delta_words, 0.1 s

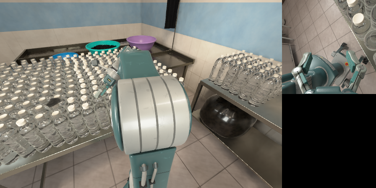R -177 309 387, -62 67 -41, -4 49 87, 61. Base. Head -58 38. Camera 886, 0 61 79, 100 0 0

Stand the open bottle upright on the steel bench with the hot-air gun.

R left 3 up 3 away 4 tipaway 2 cw 4 tipright 8 close 3
